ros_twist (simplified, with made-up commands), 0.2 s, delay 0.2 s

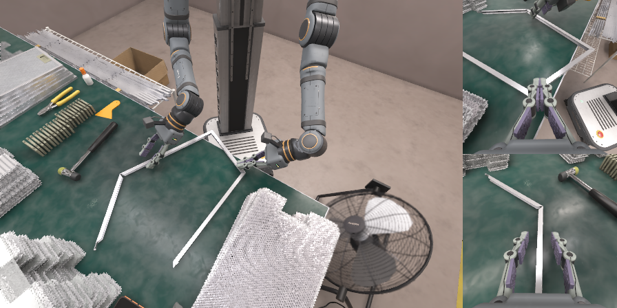R 415 -417 789, 28 -71 -64, -93 -37 0, 44. L 500 -120 787, -22 -80 -57, -96 26 0, 0. Camera 879 -245 1436, -54 13 -83, 20 98 1

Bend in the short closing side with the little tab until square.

right_twist: {linear: {x: 0.162, y: -0.114, z: 0.034}, angular: {x: 0.25, y: -0.05, z: 0.30}}
right_gripper: {position: 0.044}
left_twist: {linear: {x: 0.000, y: 0.000, z: 0.000}, angular: {x: 0.00, y: 0.00, z: 0.00}}
left_gripper: {position: 0.000}
